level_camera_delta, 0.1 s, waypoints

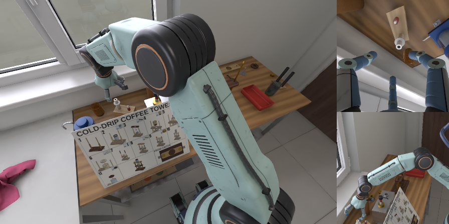R -277 505 495, -19 94 29, -83 0 -55, 80, tips 0 -48 147, 42 24 147, -42 24 147. Base. Camera 713, 0 81 58, 100 0 0

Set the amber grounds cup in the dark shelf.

R413551490505487497499t500501500i500500500m500500500 B500500500
